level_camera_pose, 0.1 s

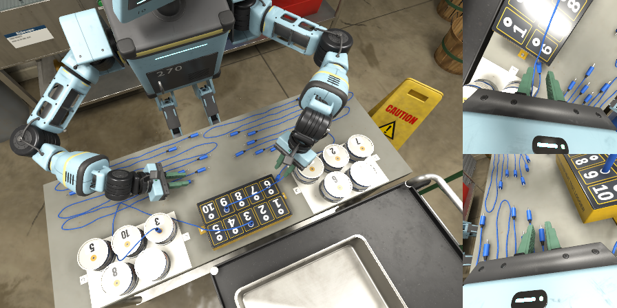R -173 827 312, 76 58 29, 36 0 -93, 22. L 153 771 323, -23 95 -21, -68 0 73, 27. Base. Camera 876, -1 90 44, 100 1 0
R457707328576558529536500407022 L538693331477595479432500573027 B500500500

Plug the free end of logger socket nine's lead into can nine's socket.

L539696334474593475431500572022
